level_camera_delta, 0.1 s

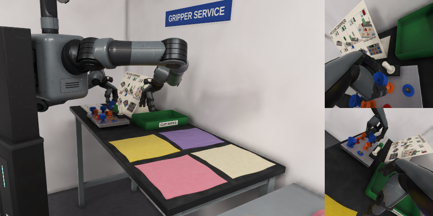R -67 305 1271, -1 100 0, -53 -1 85, 96, tips 17 -13 122, 29 106 123, 6 107 125, -18 107 121. L -287 319 1402, 0 100 0, -41 0 -91, 31, tips 16 -22 123, 26 -70 125, 6 -70 124, -14 -43 57. Base. Camera 452, 1 24 97, 100 -4 0

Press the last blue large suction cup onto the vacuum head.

R500500500t500500500r500500500 L519506471499502501485t504466488i499518495m500516494r500501500
